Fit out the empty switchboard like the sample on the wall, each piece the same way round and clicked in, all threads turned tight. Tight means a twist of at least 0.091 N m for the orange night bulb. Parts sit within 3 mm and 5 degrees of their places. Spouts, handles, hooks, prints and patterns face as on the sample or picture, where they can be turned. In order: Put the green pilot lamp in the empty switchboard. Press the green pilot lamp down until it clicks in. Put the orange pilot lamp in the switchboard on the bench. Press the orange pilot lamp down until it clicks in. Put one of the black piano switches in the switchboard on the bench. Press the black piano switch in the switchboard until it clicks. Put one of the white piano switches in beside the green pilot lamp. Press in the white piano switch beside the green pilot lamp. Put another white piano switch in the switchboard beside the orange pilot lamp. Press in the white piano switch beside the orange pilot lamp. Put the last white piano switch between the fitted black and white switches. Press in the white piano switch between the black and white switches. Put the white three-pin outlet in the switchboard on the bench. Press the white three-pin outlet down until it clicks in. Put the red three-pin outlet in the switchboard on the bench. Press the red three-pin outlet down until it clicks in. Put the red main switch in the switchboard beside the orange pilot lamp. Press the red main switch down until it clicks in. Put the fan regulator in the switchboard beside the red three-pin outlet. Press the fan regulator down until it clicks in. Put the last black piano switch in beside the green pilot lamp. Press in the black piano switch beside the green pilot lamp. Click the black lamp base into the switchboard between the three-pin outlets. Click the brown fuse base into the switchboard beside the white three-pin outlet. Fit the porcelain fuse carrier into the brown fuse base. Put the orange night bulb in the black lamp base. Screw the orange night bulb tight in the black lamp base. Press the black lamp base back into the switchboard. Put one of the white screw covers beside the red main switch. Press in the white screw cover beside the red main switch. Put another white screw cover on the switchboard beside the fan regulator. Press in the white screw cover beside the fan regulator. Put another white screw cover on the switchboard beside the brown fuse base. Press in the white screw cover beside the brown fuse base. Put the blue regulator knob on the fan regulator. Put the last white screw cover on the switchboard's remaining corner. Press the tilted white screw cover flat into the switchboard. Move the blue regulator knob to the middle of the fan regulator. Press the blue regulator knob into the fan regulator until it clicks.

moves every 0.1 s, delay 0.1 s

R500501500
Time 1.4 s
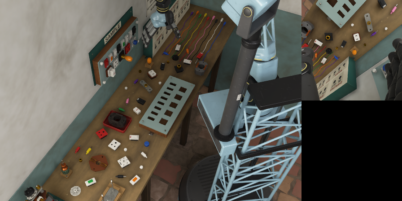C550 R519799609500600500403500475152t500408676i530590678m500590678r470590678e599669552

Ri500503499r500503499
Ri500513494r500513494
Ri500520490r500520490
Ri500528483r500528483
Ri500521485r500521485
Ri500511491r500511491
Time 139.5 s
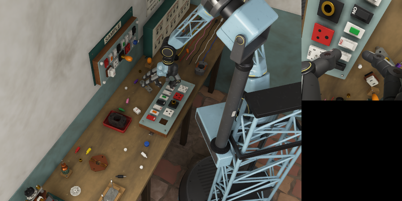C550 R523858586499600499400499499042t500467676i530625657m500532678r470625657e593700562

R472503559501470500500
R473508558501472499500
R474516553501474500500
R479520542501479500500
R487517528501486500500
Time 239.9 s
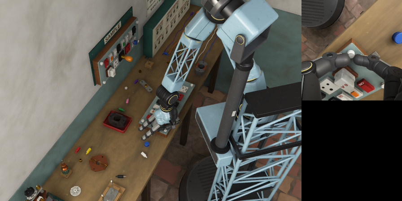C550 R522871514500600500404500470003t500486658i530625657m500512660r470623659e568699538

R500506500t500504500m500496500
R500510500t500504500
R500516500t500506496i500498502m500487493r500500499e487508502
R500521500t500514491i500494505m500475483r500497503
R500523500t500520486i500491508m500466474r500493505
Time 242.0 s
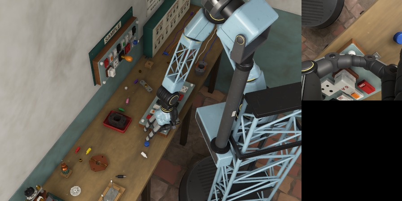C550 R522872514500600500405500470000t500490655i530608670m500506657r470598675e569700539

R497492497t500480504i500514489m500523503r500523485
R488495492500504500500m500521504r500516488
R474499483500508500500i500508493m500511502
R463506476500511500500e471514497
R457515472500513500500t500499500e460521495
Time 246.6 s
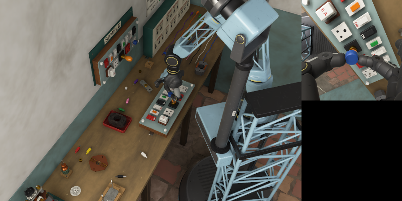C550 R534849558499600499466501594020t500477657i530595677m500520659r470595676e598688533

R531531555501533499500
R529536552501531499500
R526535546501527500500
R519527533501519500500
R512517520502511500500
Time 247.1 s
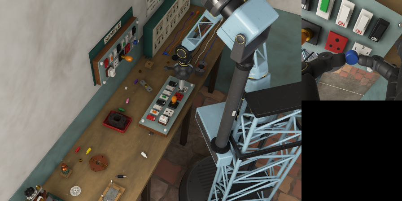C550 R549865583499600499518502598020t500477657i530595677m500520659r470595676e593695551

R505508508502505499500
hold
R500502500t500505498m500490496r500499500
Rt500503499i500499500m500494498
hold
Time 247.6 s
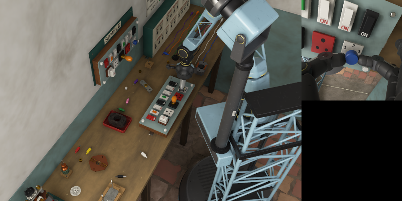C550 R551867586500600500522500597020t500477657i530594677m500521660r470594677e591696552

hold
R501501499i500501500m500493497
R502502499
R502503499
R501504499
R500507499
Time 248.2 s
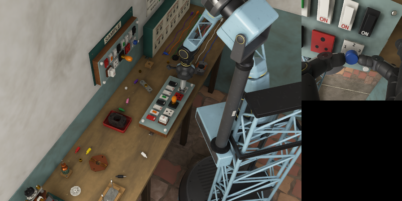C550 R551868585500600500522500597021t500477658i530595677m500521660r470594677e590696553

R500510500
R500509500
R500506500r500501500
hold
Rt500504499m500493497
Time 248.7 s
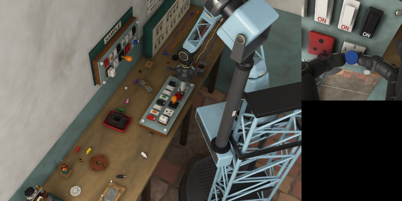C550 R551871585500600500522500598019t500477657i530595677m500519659r470595676e589697554

Rt500505498m500491496e505500503
R500499500t500506498m500490496
R500494500t500507497m500489495
R499492500t500506498m500490496
R498493501t500503499i500499500m500494498r500499500
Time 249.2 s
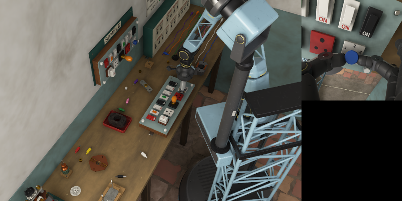C550 R551868585500600500522500598018t500478657i530595677m500519659r470595676e591696553

R498497501m500495498
R499499500
Rt500503499
Ri500501500
hold
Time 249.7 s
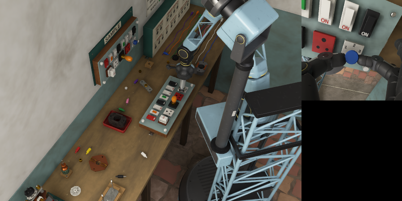C550 R551867585500600500522500598019t500478657i530594677m500520659r470594677e592695553

R501502500
R501504500
R500508500
R500512499
R500510499
R500505500
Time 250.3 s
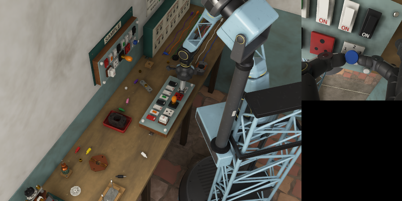C550 R551871585500600500522500598018t500478657i530595677m500519659r470594677e589697555

Rt500503499m500494498r500501500
Rt500504499m500493498
Rt500505499m500492498
Rt500502499m500496499
Rt500499500m500500499r500499500
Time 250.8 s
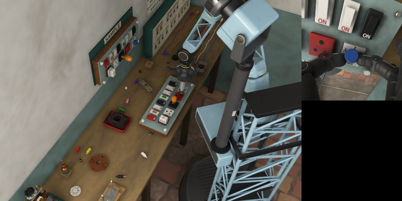C550 R551871585500600500522500598017t500478657i530595677m500518659r470595676e589697555

Rm500501500
Rt500499500m500501500
Rt500499500m500501500
Rt500498500m500502500
Rt500497500m500503500
Rt500496500
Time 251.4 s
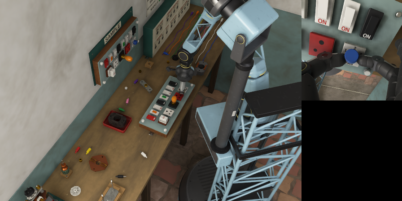C550 R551871585500600500522500598022t500476657i530595677m500521658r470594676e589697555

Rt500498500
Rt500499501i500515492m500501501r500514493
R501496500i500517491r500517491
R502487501i500517490m500501502r500517490
R502487501500500501500i500514490m500501501r500516489
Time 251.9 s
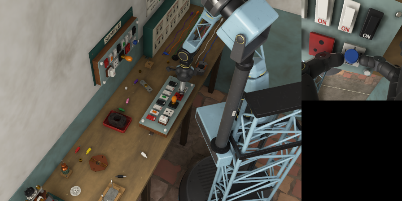C550 R551870585500600500522500598027t500473657i530609670m500523659r470607670e591696553

R501494500i500511492r500513490
Ri500510492r500510492
Rr500506495
Ri500504497r500504497
Rt500504500m500496500
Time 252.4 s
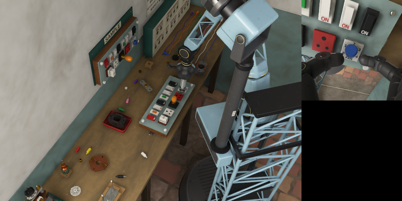C550 R551867585499600500522500598028t500473658i530623659m500524660r470623658e593695552

Rt500505500m500495500
hold
R500502501t500504500m500495500
Rm500495500
Rt500503500m500495500
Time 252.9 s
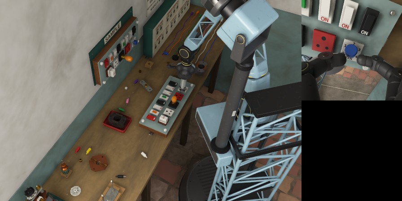C550 R551867585499600500522500598017t500478658i530624658m500518660r470625657e593695553

Rt500504500m500499500
R500502499t500504497i500500499m500491495r500498502
Rt500513492i500497503m500477486r500494505
R500503500t500521486i500494505m500466475r500493506
R500507500t500521487i500492506m500470479r500493506
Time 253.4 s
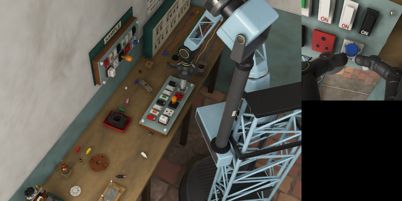C550 R551867585499600500522500598000t500485655i530620661m500505654r470621660e593695553

R500511500t500515493i500492506m500481489r500492506
R500515500t500496504i500508493m500505506r500506495
R500513500t500499504m500502506
R500501500t500500504m500501505
hold
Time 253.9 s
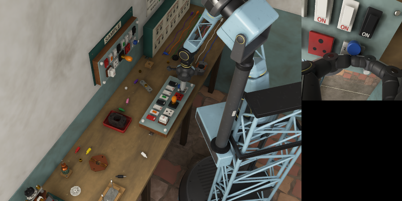C550 R551870585499600500522500598000t500487654i530622659m500506656r470623659e591697555

R500503499t500502503
Rt500503502
hold
Rt500498501m500504501
R500499500t500493501m500507501
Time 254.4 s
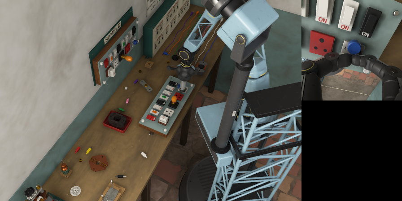C550 R551869585499600500522500598000t500489657i530624657m500508659r470624657e591697554

R500493500500500499500t500488501m500510501
R499489500500501499500t500488501m500511501
R497490500500503499500m500509500
R491494501500509498500m500506500
R483497501499517497500
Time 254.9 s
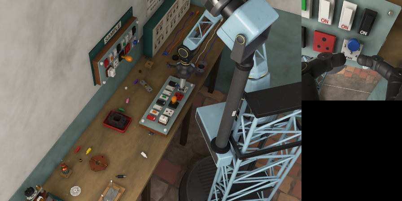C550 R550865585501600500529499596023t500476658i530624657m500522660r470624657e591695551

R473499503498526495500
R467501504498532494500
R463502504497536493500
R462501504496537494500
R463501505496537495500
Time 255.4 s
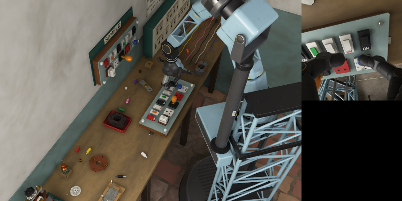C550 R532864588510599491578498562025t500475658i530624657m500523660r470624657e576701552

R464502505495537495500e478516511
R464502505494536496500
R464502506493536498500
R464501505493537499500
R465501505493537499500
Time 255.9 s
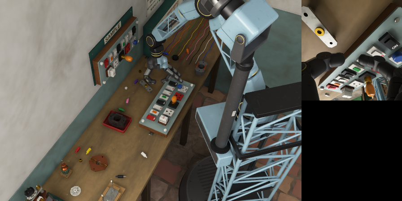C550 R512864590504596474600495497025t500475658i530624657m500523660r470624657e564710558

R465501505493536501500
R465501505493536502500
R466501505493537503500
R466502505493537504500
R467505504494537505500
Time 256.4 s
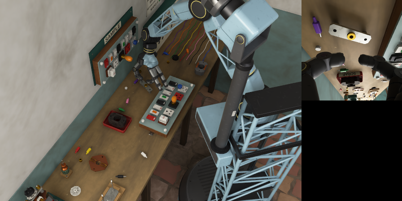C550 R492865593480592466574492434025t500475658i530625657m500523660r470624657e560715562

R466508504495537506500
R468516503496535507500e503504511
R471525503497532507500e502509516
R479525502499524505500e501510515
R488518501500516503500
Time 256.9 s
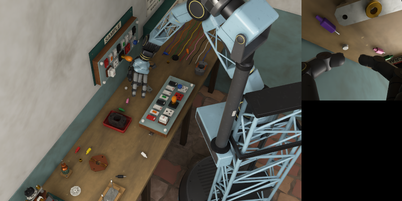C550 R474874595455587480524490404025t500475658i530625657m500523660r470624657e559720568

R495509500500508502500
hold
hold
hold
R496509501501500501500
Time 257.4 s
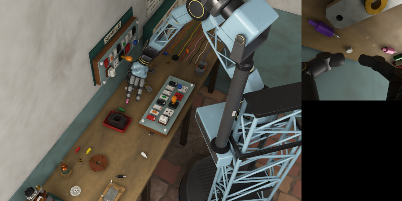C550 R473876595452586483517491402025t500475658i530625657m500523660r470624657e559721570

R491517501
R490519499
R492515498
R496509498
hold
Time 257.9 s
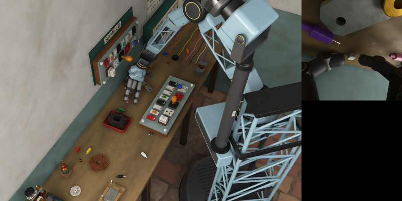C550 R469882596451586484517492402024t500476657i530625657m500523660r470624657e556726574

hold
Rt500501501m500498500
Rt500505501m500495500
Rt500504501
Rm500495500
Rt500502501m500495500
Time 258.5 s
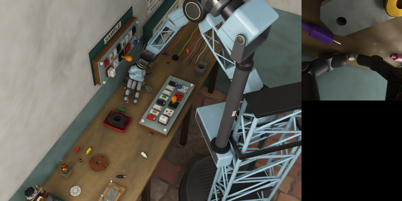C550 R469882596451586484518492402015t500480656i530625657m500518660r470624657e556726574

Rm500495500
Rt500502501m500495500
Rt500503501m500495500
Rt500500501i500499501m500498499
Rt500501499i500495504m500496497r500497502
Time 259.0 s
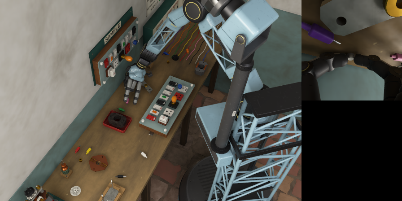C550 R469882596451586484518492402010t500481657i530625657m500514661r470624657e556726574

Ri500493506r500495504
R500501499t500503499i500493506m500495497r500495504
R501497499t500503500i500492506m500495499r500492506
R506489501500496500500i500492506m500496499r500492506
R514480503500490500500t500504499i500493505m500495498r500492506
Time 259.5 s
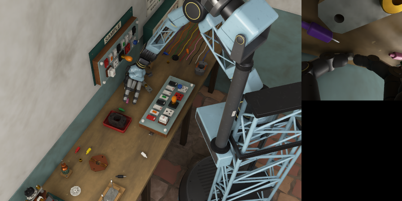C550 R470880595452586482520491402009t500481657i530616664m500512660r470615665e557725573

R526469507500481500500t500505498i500492505m500494497r500493505
R536463509500473500500i500492505m500493497r500493504
R544467511500467500500t500506497i500492505m500492496r500494503
R548476512500464499500i500493504m500491496r500494503
R549488513500463499500t500507497i500493504m500490495r500493504
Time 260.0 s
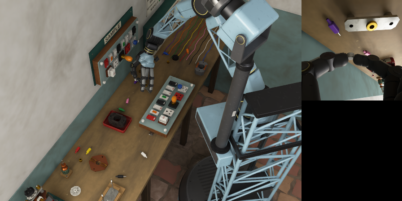C550 R490863599466586462565492424008t500481658i530605671m500513660r470605671e566717571

R549497512499462499500i500492504r500493504
R548502512499462499500i500493504r500493504
R547502512499463499500
R548502511500463499500
R548505510500463499500
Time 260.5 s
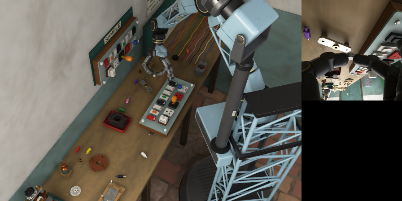C550 R516862604499586449598492484008t500482658i530596676m500513661r470596676e569720578

R544512509500465499500
R539519508500469499500t500507496i500498500r500498500
R529519506500477499500
R519515504500485499500
R509509501500492499500
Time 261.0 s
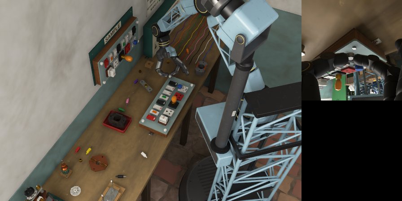C550 R535870608523586454594492532008t500482658i530594676m500513661r470594676e568724581

R503503500
Rt500506496m500491496
Rt500504497m500494497
R500502500i500503499m500495498r500503499
R500504500i500505498r500505498
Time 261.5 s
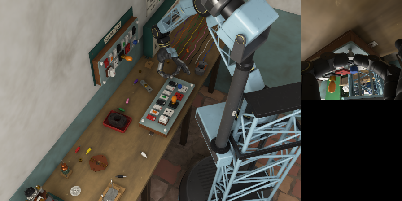C550 R536870608524586455593491534008t500482658i530594676m500513661r470595676e568724581

R500506500i500506498r500506498e502501503
R500508500t500503498i500505498r500505498
R500508500
R500506500
Rt500504498m500494497
